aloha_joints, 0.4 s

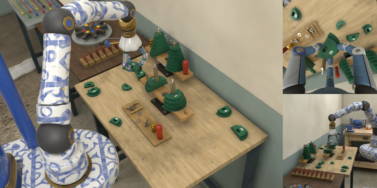R joints -71 34 -28 86 18 64 -10, 373 405 174, 0 0 -100, 65 76 0, 42, tips 0 -30 146, 24 15 146, -25 15 146. Torso joints 533. Base. Camera 242 -750 1040, 10 74 -67, 97 -21 -10
[-1.248, 0.598, -0.496, 1.494, 0.307, 1.125, -0.173, 0.30, 0.000, -0.030, 0.146, 0.024, 0.015, 0.146, -0.025, 0.015, 0.146, 0.533, 0.000, 0.000, 0.000]

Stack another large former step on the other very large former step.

[-1.055, 0.625, -0.354, 1.278, 0.214, 1.271, -0.769, 0.20, 0.000, -0.009, 0.138, 0.002, -0.002, 0.134, -0.003, 0.001, 0.135, 0.533, 0.000, 0.000, 0.000]
